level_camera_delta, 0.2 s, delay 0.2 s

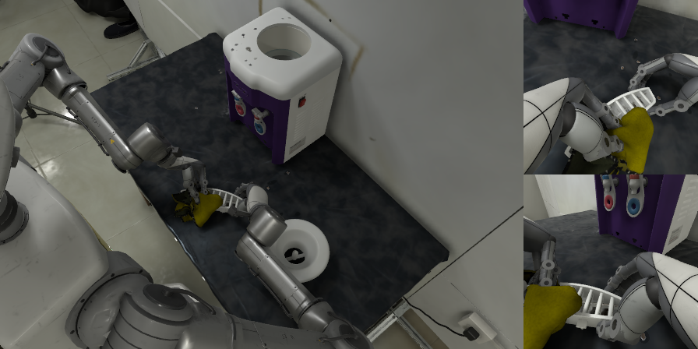R -65 1059 547, -54 82 18, 31 0 95, 40, tips 14 21 134, 25 79 136, 7 76 135, -11 72 131. L -166 1033 555, 27 69 -67, -50 -49 -71, 5, tips 15 -32 135, 26 -52 135, 9 -55 137, -11 -43 127. Base. Camera 1088, 1 85 52, 100 -1 0

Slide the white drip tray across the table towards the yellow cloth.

R500500500500500500485t502520496i499489498m500494498r500498499 L503505517499500500495t506458482i493519490m496514492r500496502 B500500500
